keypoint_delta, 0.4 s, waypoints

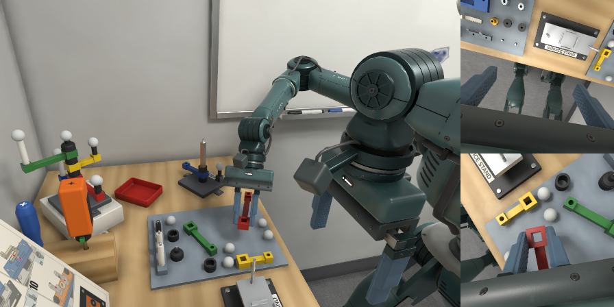R 55 481 572, -8 86 -51, -99 0 14, 25. L 154 283 285, 0 100 0, -29 0 96, 110. Base. Camera 555, 2 47 88, 100 -5 0

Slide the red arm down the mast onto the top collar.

R508429533396500531459500548 L500500500 B500500500
